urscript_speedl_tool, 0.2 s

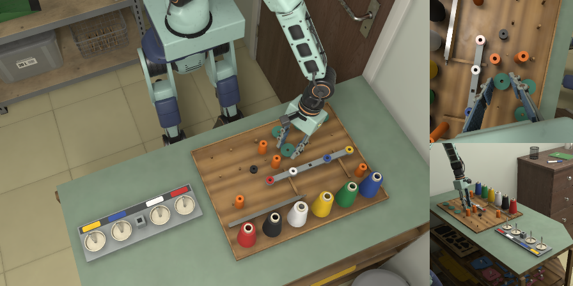R 204 1175 634, -19 97 -14, -73 -4 69, 42. Base. Camera 1221, -2 87 48, 100 2 0

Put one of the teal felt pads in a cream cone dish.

speedl(in_tool([0.091, 0.025, -0.144, -0.02, 0.04, 0.04]), a=5)
rq_move(184)
set_base([0.000, 0.000, 0.00])
